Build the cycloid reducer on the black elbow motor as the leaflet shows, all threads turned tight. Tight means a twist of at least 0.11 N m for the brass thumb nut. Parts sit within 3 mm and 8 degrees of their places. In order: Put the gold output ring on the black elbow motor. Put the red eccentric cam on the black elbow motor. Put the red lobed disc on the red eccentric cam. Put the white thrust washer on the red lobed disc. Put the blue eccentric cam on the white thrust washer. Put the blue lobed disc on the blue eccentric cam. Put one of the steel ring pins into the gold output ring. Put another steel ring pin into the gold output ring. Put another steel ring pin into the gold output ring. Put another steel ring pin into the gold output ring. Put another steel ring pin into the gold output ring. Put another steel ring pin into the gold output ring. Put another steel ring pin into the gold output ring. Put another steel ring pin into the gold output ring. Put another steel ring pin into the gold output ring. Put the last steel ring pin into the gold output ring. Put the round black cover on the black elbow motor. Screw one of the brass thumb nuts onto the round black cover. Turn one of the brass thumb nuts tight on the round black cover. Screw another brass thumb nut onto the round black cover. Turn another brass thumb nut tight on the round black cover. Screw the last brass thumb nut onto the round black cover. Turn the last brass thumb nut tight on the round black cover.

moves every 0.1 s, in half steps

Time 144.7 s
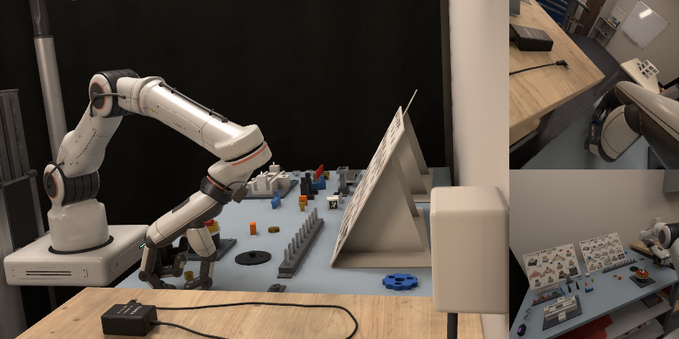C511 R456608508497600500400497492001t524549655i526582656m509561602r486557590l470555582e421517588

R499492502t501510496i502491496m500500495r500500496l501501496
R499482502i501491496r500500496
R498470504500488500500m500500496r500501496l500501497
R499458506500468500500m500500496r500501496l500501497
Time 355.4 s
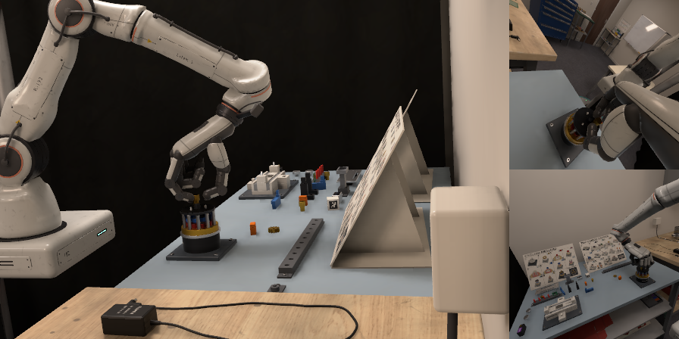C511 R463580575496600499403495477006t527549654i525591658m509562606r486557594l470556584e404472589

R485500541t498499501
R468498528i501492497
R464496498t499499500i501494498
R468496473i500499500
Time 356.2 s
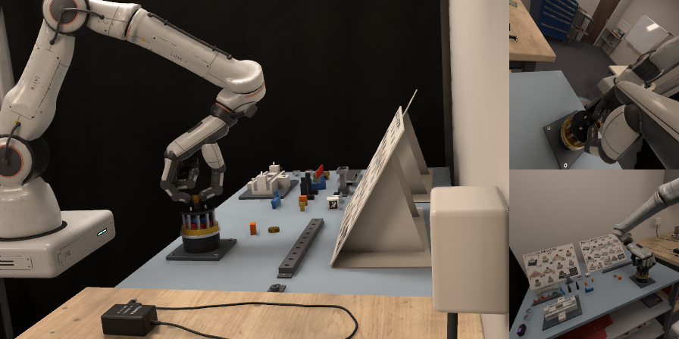C511 R461580573496600499403496476005t524547655i525585657m509562606r486557594l470556584e402470589

R523500501t504505499
Rt500501500
R499500502t498499500
Ri500498499
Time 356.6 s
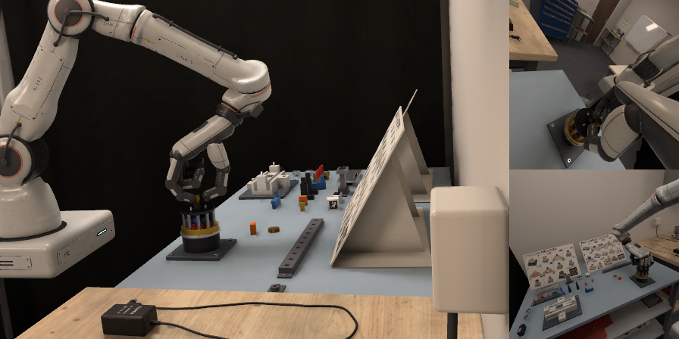C511 R463580573496600499403496477004t525549654i525587657m509562606r486557594l470556584e404472589

R500500504
R500500520
R499500537t500499500i500497498
R484500543i500494498
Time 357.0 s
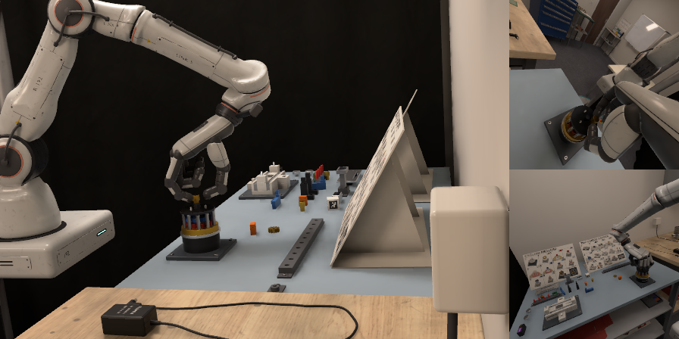C511 R462581578496600499403496476007t525548654i524592658m509562606r486557594l470556584e404472590

R468498528i501491497
R464496498i501493497
R468496473i500499500
R490498463i500501501
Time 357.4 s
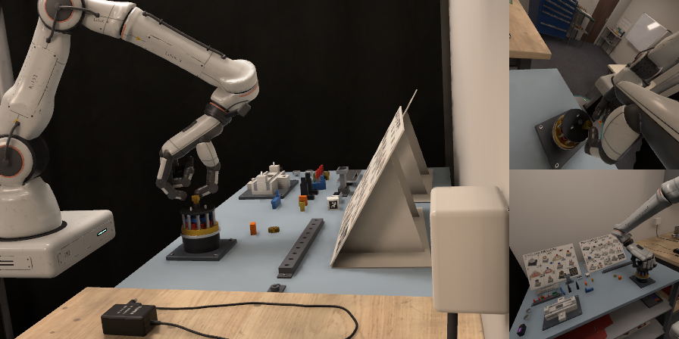C511 R456580577497600499403497476009t520543655i526584656m509562605r486557594l470556584e399469590

R510500461
R530504471t507507499
R533504494t507509498
R523502523t502504499i499501500
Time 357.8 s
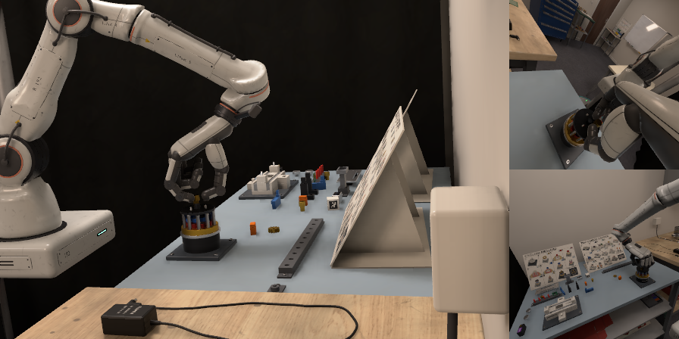C511 R462580574496600499403495477004t525549654i526587657m509562606r486557594l470556584e403472589

R506500537t499500500
R485500539i500496499
R469498526t499498501i501492498
R464496498t500499500i501494498
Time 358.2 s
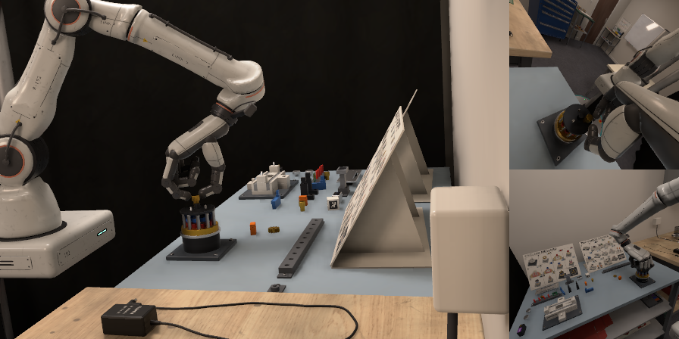C511 R458581580496600498403496476004t524548655i525586657m509562605r486557594l470556584e402471591

R468496473i500499499
R491498461
R511500459
R530502471t508506499
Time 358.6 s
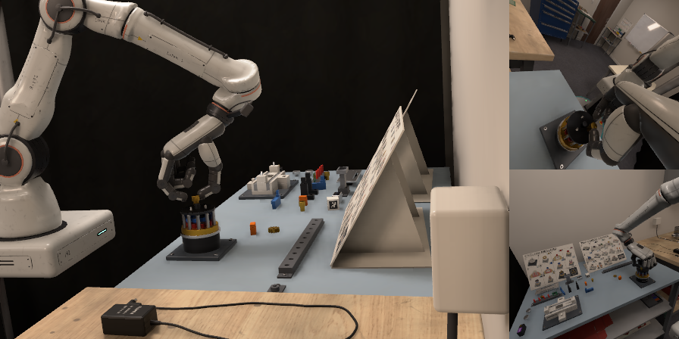C511 R459580574496600499403496476010t521543656i525585656m509562606r486557594l470556584e400469589

R535504493t509508498
R525502522
R506500537t499500500
R483500540i500495499
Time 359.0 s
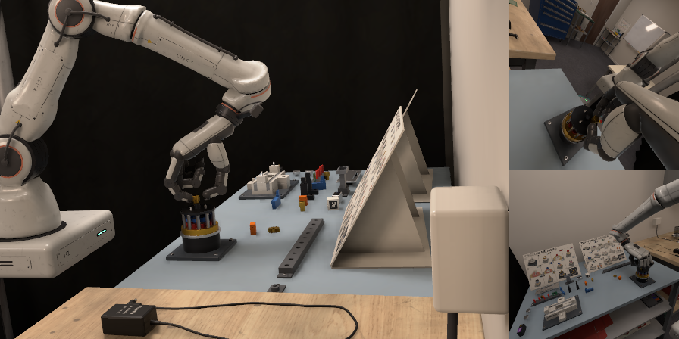C511 R462581577496600499403496476006t526549654i525591658m509562606r486557594l470556584e404472590

R468498528i500492498
R464496498i500494498
R468496473i500499500
R490496463
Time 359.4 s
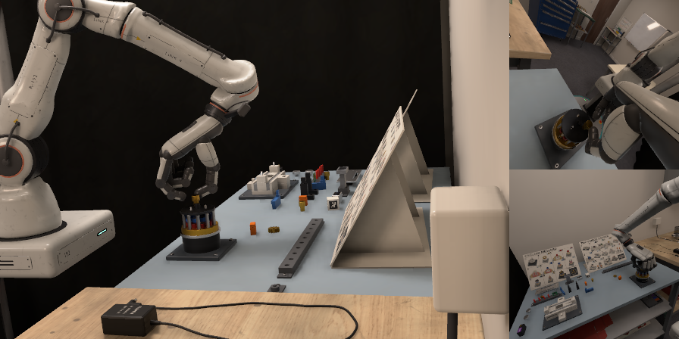C511 R456580577497600499403497476009t519543656i525585656m509562605r486557594l470556584e399469590

R510500461
R530502471t508505499
R538502488t511507498
R526502520t506506498
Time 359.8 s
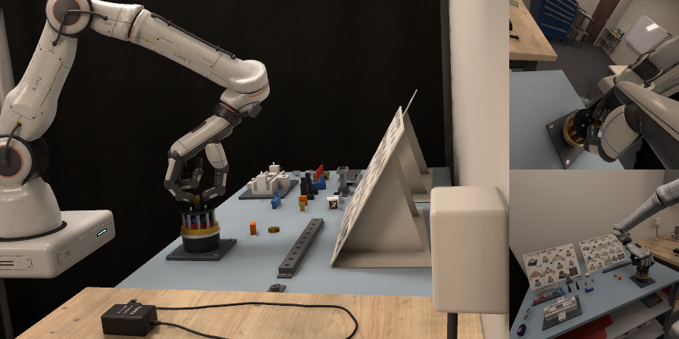C511 R462580574496600499403495476005t525549655i525587657m509562606r486557594l470556584e403471589

R508500538t501501500
R484500543t499499500
R468498530i500492497
R464496498t498499500i500494497
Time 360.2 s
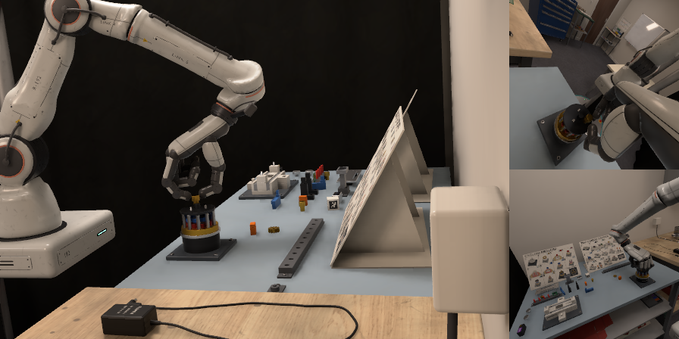C511 R459580580496600498403496476004t525549654i525586657m509562605r486557594l470556584e402471591

R468496473i500499499
R491498461
R510502461t503503499
R530504471t508505499
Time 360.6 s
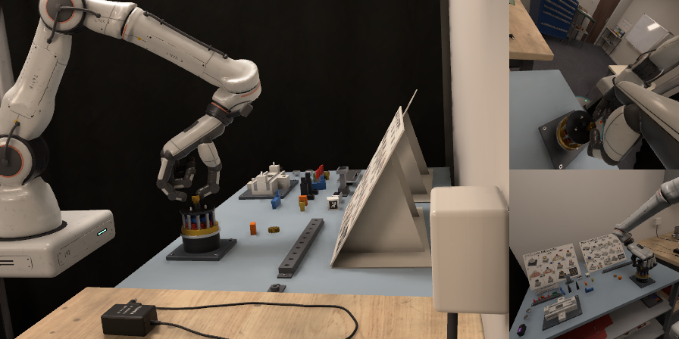C511 R459580574497600499403496476009t518543656i525585656m509562605r486557594l470556584e400469590

R537504490t511507498
R524502519t505505499
R506498537t501501500
R485500541t499499500
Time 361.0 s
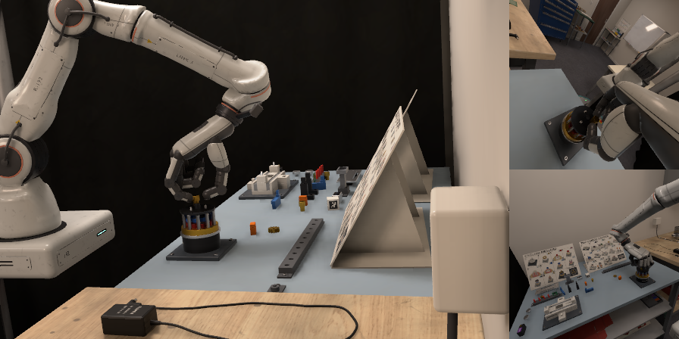C511 R462581577496600499403496476006t526549654i525591658m509562606r486557594l470556584e404472590

R472498529501498498500t498498500i500493498
R480498496500480500500i501494498
R495498472500462500500i500498500
R500500474500452500500i500499500
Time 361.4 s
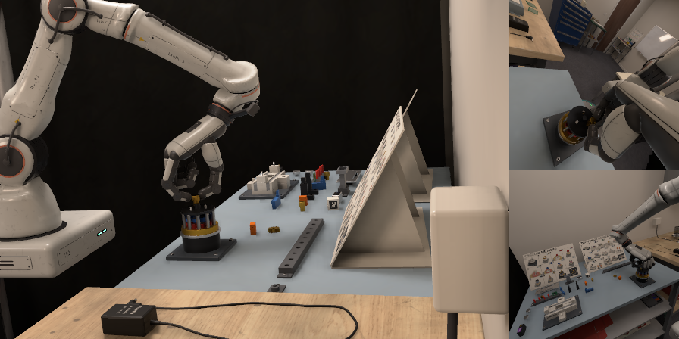C511 R460581576497600498409496458004t525548654i525585656m509562605r486557594l470556584e400469592

R500498489500452500500i500501500
R498498499500468500500
hold
hold
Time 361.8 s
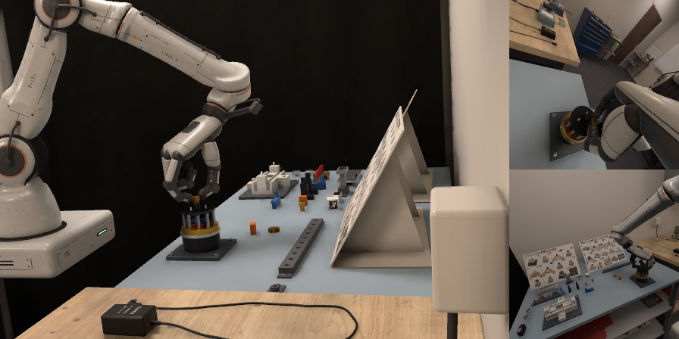C511 R460581576497600498419496442005t525547654i526586656m509562606r486557594l470556584e396468593

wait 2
Rt500505500i500496500
hold
Rt500501500i500495500
Rt500502499i500498499r500500499
Rt501508496i501492496m500500496r500500496l500500498
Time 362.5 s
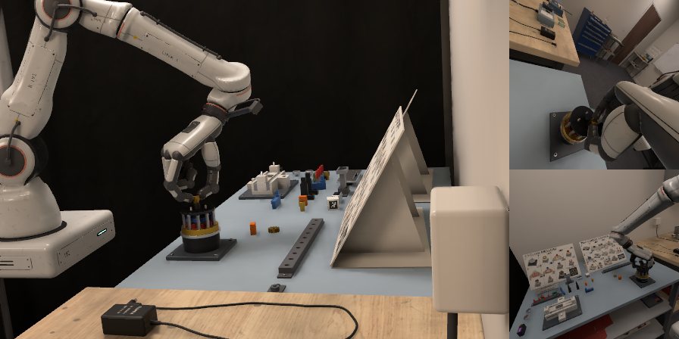C511 R460581576497600498419496442002t524549655i525584657m509562605r486557594l470556584e396468593

Rt502515493i503487492m500499495l500500496
Rt502516492i503486492r500500496l501501496
Rt502516493i503485493m500500495r500500496l501501496
R497498497m500500495r500500496l501501497
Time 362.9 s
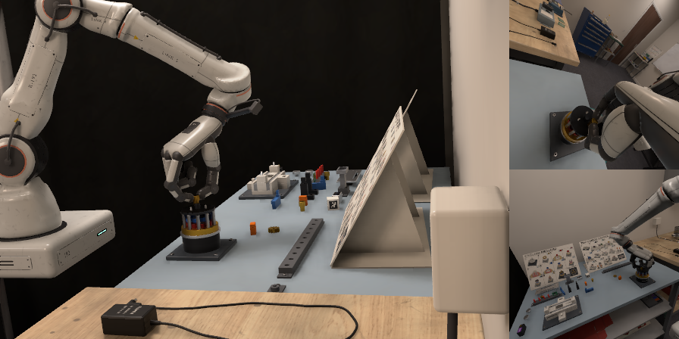C511 R460581576497600498419496442000t525551654i526582656m509561599r486557588l470557579e396468593

Rr500501496l500501497
Rm500500496r500501496l500501497
R499498497500514500500i502486492m500500496r500501496l500501497
R499498497500542500500
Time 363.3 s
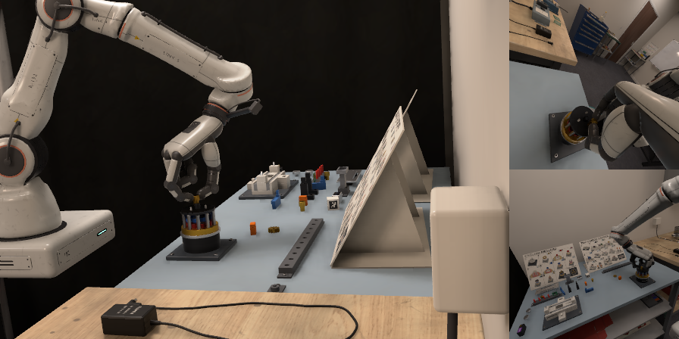C511 R460581576497600498414496449000t524551654i526582656m509561593r486558583l470558575e397468593

R499500497500562500500m500501496r499501497l500501497
R498498499500568500500
R498498499502568501500
R498498499502568501500m500502498r500502498
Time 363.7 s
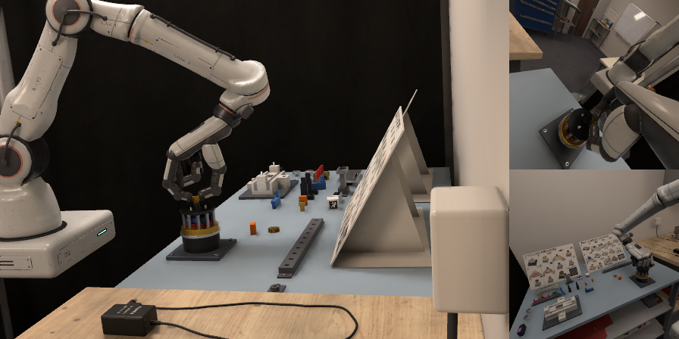C511 R460581576496600499400496497000t521551654i526582656m509562590r486559581l469559573e403472588

R498498499503552499500
R497498501503526499500
Rt507516493r499502499
R497498501
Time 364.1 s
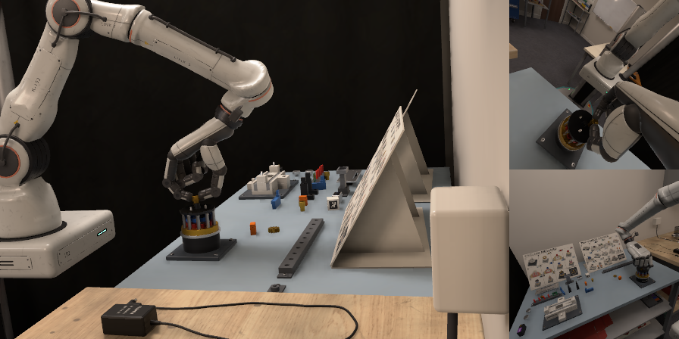C511 R460581576496600501401496515001t521551654i526582656m509564589r486561579l469559573e405472585

hold
Rt504508497i501493497r500500499
Rt499500500i500499500r500499500
Rt500499500i500501500
Rt500499500i500502500
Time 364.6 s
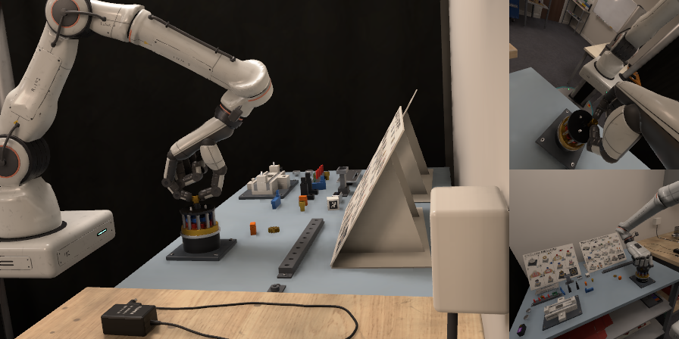C511 R460581576496600501401496515004t520549655i526583656m509564589r486560580l469559573e405472585

Rt501498500
Rt501498500i500502500
Rt500496500i499503500
hold
Rt501499500m500499505r500498503l500499502
Rt503500500i500501500m500499508r500498509l500499505
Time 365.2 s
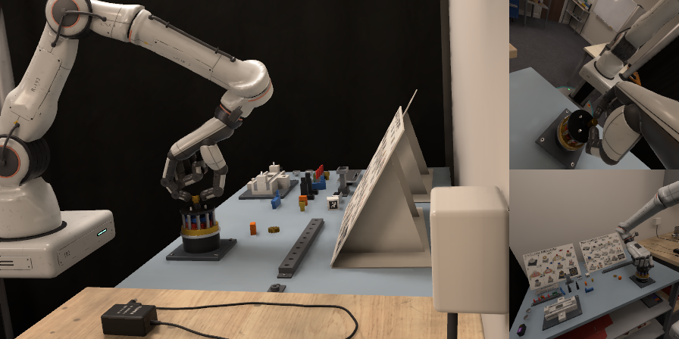C511 R460581576496600501401496515009t520545654i525587656m509564590r486560580l469559573e405472585

R498490499i500501500m500499508r500498508l500498504
R498476499m500500509r500499505l501498507
R496466498t502500500m500501505r500500503l501498506
R496464498t501500500m500500503r500500503l501500504
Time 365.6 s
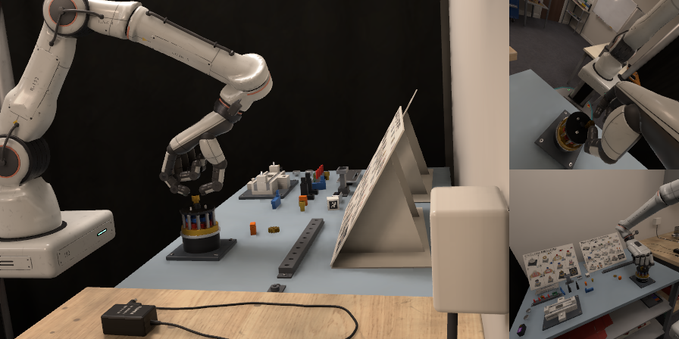C511 R460576576496600501401496515009t523545654i525588657m509563601r486557588l469556581e403471585

R498474499m500500503r500500503l501500502
Rr500500503l501500502
Rm500500503r500500503
Rm500500502
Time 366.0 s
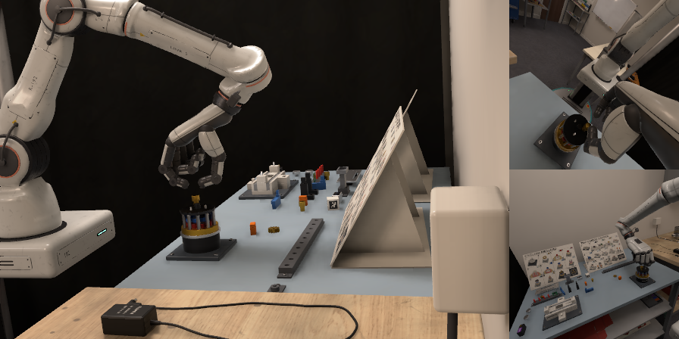C511 R460573576496600501401496515009t524545654i525588657m509563603r486557592l470556584e402471585

R498498499m500499502
R498484499500496500500
R499462502500488500500
R512454514500470500500
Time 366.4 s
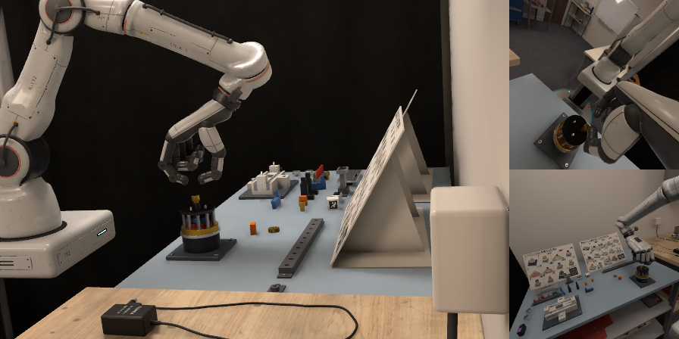C511 R460570576496600501401496510008t524545654i525588657m509562605r486557593l470556584e401470586

R532462533500446500500
R551484553497432501500
R566508565497430501500l500499501
R572524570498434499500
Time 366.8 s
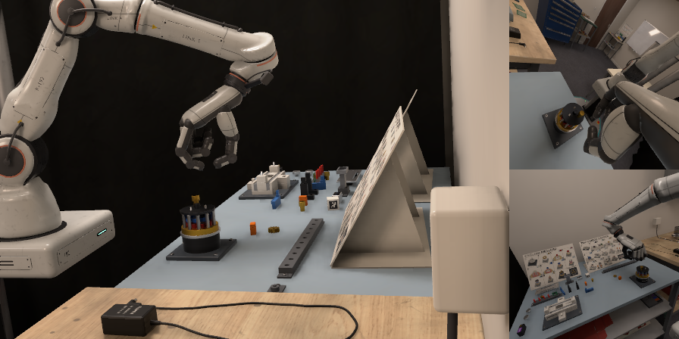C511 R471565586495600499406495465008t524545654i525588657m509562605r486557593l470556584e405473594

R571528572498434499500
R571526572501434498500
R571526572501434498500
R572524570502434496500
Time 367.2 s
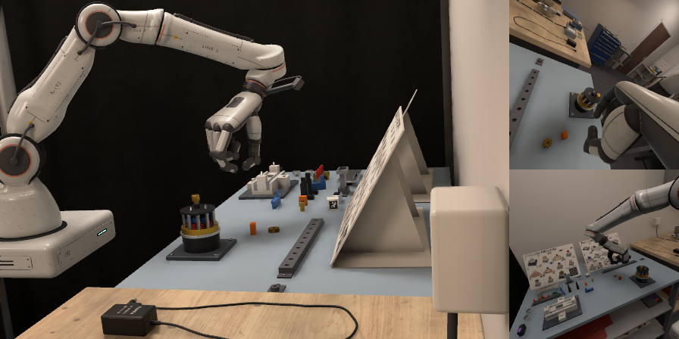C511 R487571601495600496434494425008t524545654i525588657m509562605r486557593l469555585e413480605

R572526570502432496500
R570524569500432496500
R572524570502434496500
R572524570502434494500
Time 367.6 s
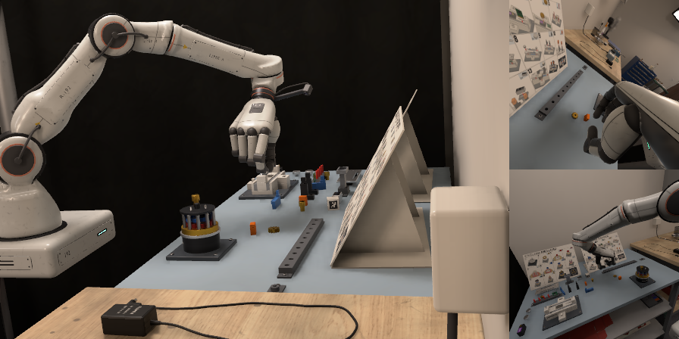C511 R503577617497600494478494403008t524545654i525588657m509562605r486557593l469555585e416486615

R572526570502434494500
R568530566502434494500
R560538558502432496500
R545544543502440494500
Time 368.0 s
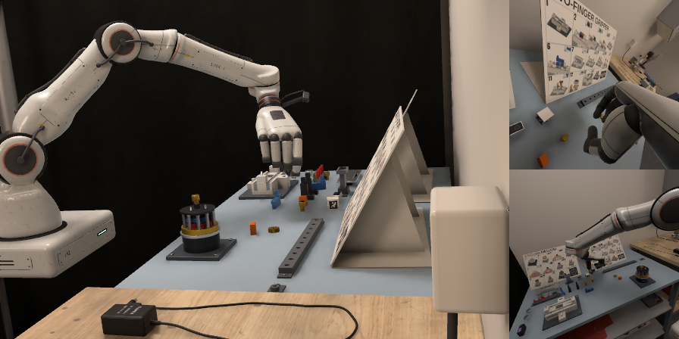C511 R518584631500600494527494404008t524545654i525588657m509562605r486557593l469555585e417489620

R521546522504458495500
R506534507504474495500
R500514500
hold
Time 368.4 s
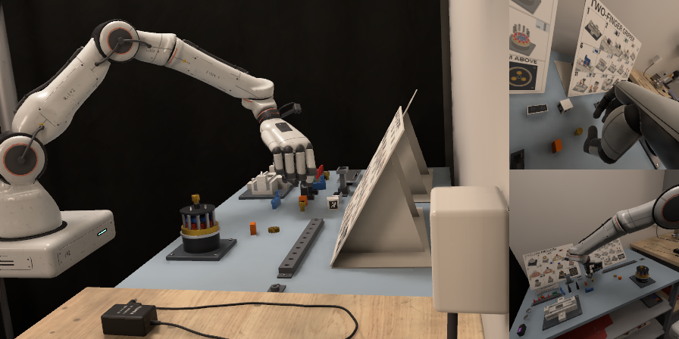C511 R522592634502600495547494412008t524545654i525588657m509562605r486557593l469555585e416488620

hold
R499516508
R501534518
R501548518
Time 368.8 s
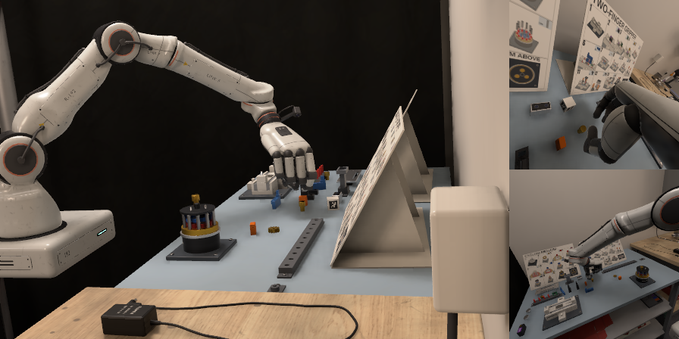C511 R522596636503600496547495412008t524545654i525588657m509562605r486557593l469555585e417490622

R501550509
R499542502
R498528499
R496512498
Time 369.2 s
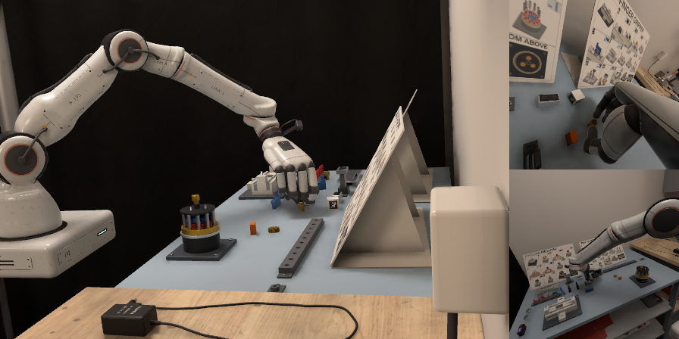C511 R523605637503600496547495412008t524545654i525588657m509562605r486557593l469555585e420494624

R496504498
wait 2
Rt500503500i500497500
Rt500505500i500495500
hold
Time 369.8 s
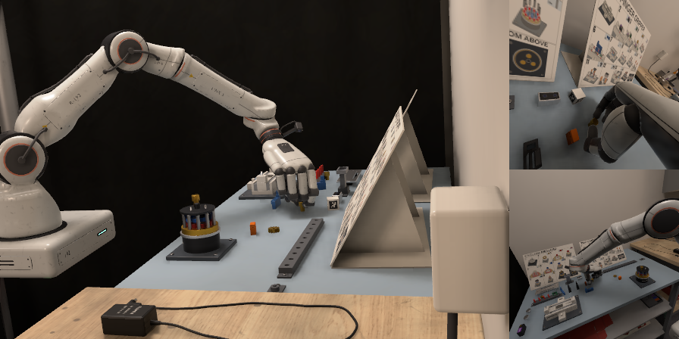C511 R523606637503600496547495412005t524548654i525586657m509562605r486557593l469555585e420494624

Rt500503500i500495500
Rt500498500i500499500
Rt501501499i501497498m500500498r500500498l501501498
R498496499t501502498m500499495r500500496l501501496
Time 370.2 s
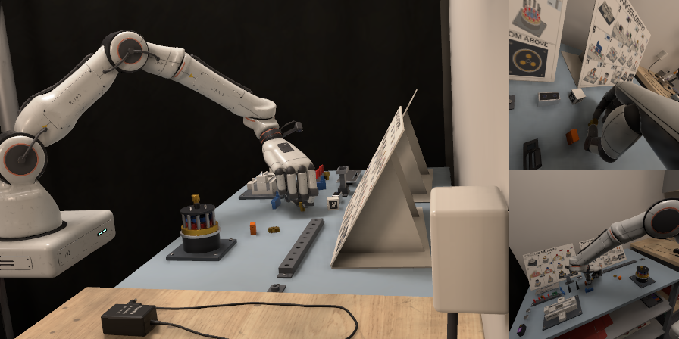C511 R523606637503600496547495412003t524548655i525584657m509562605r486557593l470555585e420494624

R498486499t501504498i501496498r500500496
R496474498t500504499m500500495r500500496l501501496
R491450492500504500500m500500495r500500496l501501496
R481434479500508500500i500497499r500501496
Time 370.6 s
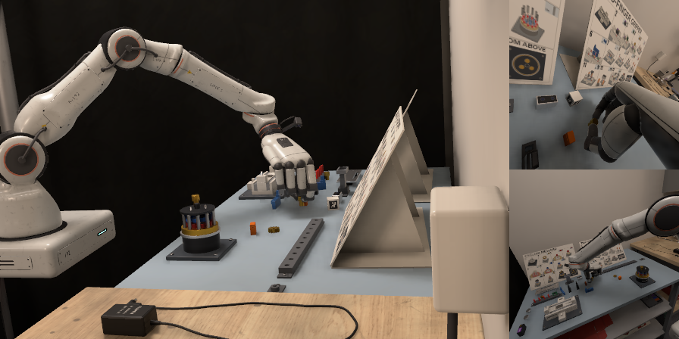C511 R522600637503600496546495411001t524549654i526583656m509561598r486557588l470557579e418492623

R461434453500512500500m500500496r500501496l500501497
R441448429500516500500m500501496r500501496l500501497
R430460415500516500500
R426466414499514502500m500501498r499501497l500501498
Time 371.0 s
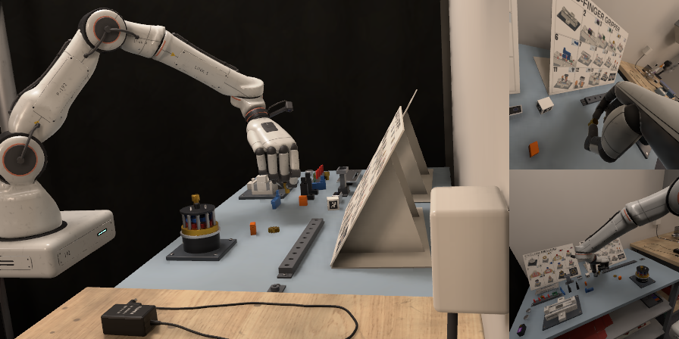C511 R511589624504600496537495407002t524549654i525583656m509562593r486558583l470558575e409479615

R426468414499514502500
R429468413499516502500
R427468412498516504500
R429468413497514503500
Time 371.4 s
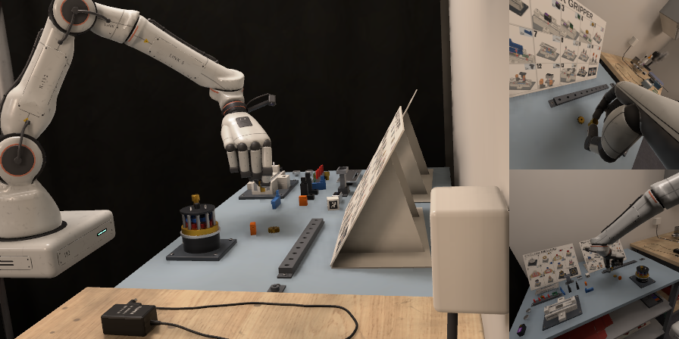C511 R495582605503600496527496404002t524549654i525583656m509562592r485559582l469559574e396469605

R429468413497514501500
R426468414497516501500
R426468414497516503500
R427468412498516504500m500501499r500502499
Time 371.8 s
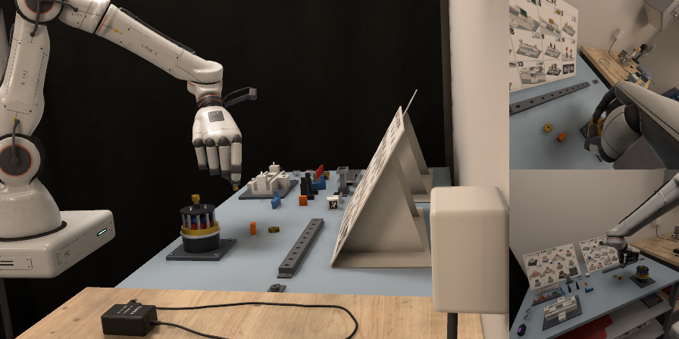C511 R480576587503600496516495401002t524549654i525583656m509562592r485559582l469559574e381463596

R427472412499516502500
R431482416497516501500
R452512440497514503500
R475538467497510503500
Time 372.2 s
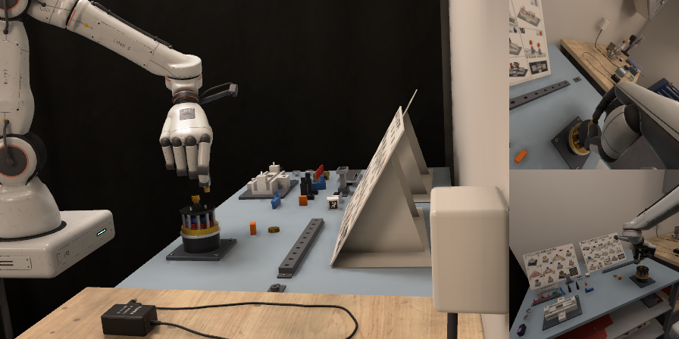C511 R466573571502600496506496400002t524549654i525583656m509563591r486560581l469559574e369460591

R490534487497506501500
hold
hold
R498498499
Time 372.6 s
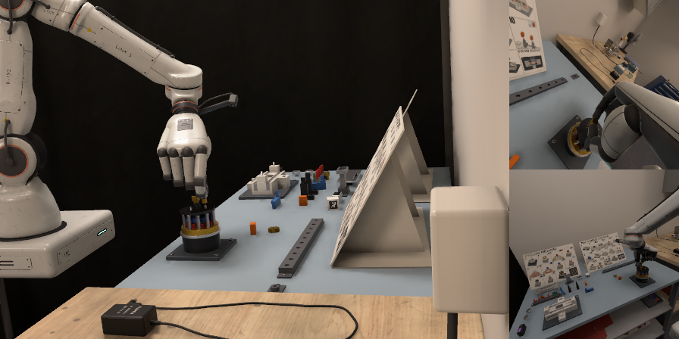C511 R465578569502600495503495400002t524549654i525583656m509563591r486560581l469559574e371460592

R498500499499500502500
R500502500
R501504498499502502500
R501504498
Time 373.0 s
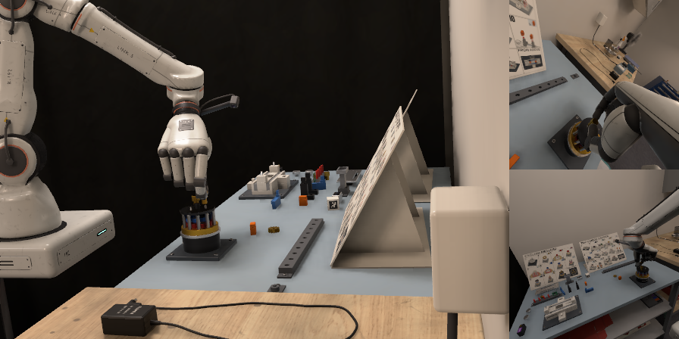C511 R465578569500600495503494400002t524549654i525583656m509563591r486560581l469559574e373461592

hold
R498502499
hold
R498504499
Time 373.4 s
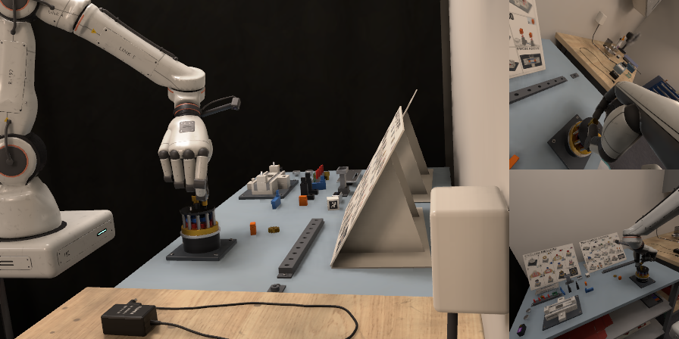C511 R465579569500600494502494400002t524549654i525583656m509563591r486560581l469559574e373461592

R498504499
hold
hold
hold
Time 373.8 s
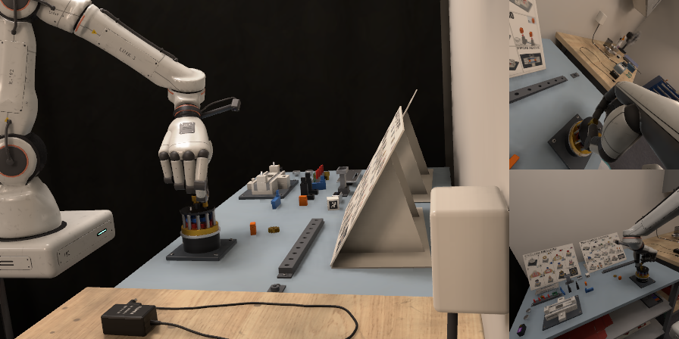C511 R465580569500600494502494400002t524549654i525583656m509563591r486560581l469559574e374461592

R498500499
hold
hold
R498500499
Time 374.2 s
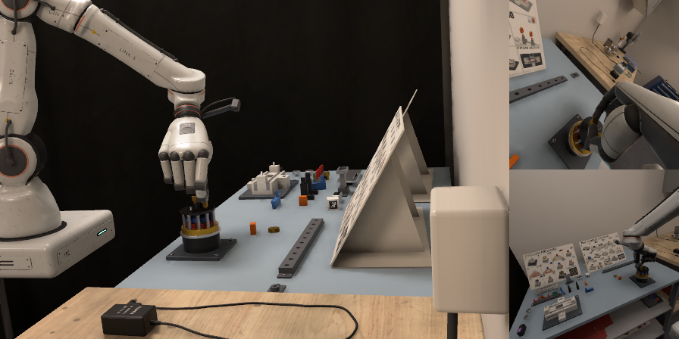C511 R465580569500600494502494400002t524549654i525583656m509563591r486560581l469559574e374461592

hold
hold
R499502497
R498504499501504498500
R498502499501524498500
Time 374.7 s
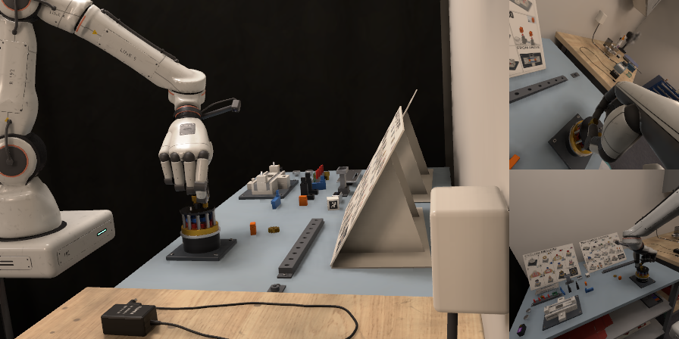C511 R465580569501600495501495400002t524549654i526583656m509563591r486560581l469559574e374461592

R498502499500548500500
R498504499499558502500
R499502502500560500500
R499502502502562501500
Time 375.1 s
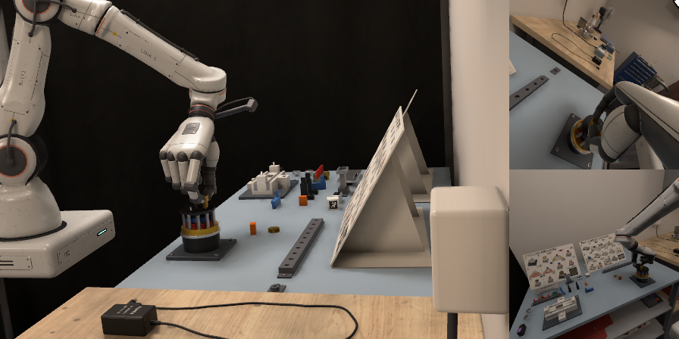C511 R465580569499600494462495407002t524549654i526583656m509563591r486560581l469559574e386464594

R498502499502560501500
R498502499502538501500
hold
hold
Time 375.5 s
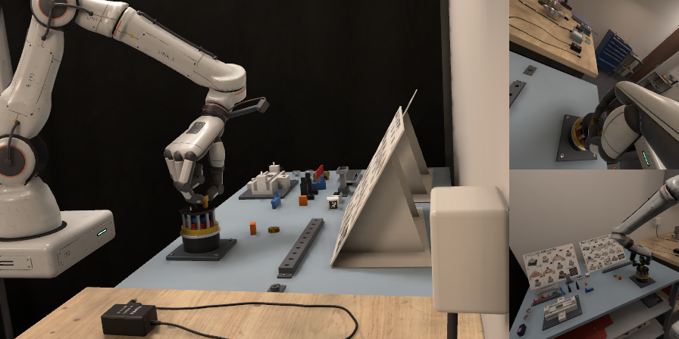C511 R465580570498600496438495422002t524549654i526583656m509563591r486560581l469559574e394467593

Rt501502499i500498500
Rt500501500i500499500
R496502498499498502500t500499500i500501500
R496502498499480502500t500499500
R497500497499460502500
